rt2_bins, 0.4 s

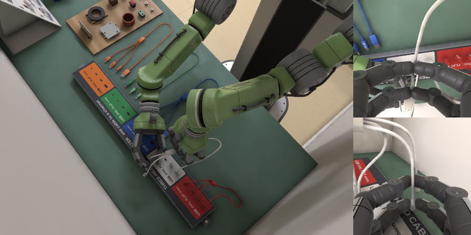R 655 -79 66, 78 60 -20, 63 -76 18, 0, tips 18 -6 145, 18 5 145, -18 10 146, -18 -8 146. L 573 -21 136, 11 -5 -99, 40 92 0, 0, tips 18 8 131, 18 -5 132, -18 -7 132, -18 6 132. Base. Camera 802 66 980, -32 -17 -93, -61 79 6

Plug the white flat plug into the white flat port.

0 128 130 133 122 142 155 255 128 122 130 128 135 131 128 135 132 128 121 132 135 132 127 128 128 115 255 128 128 128 128 128 128 128 128 128 128 128 128 128 128 128
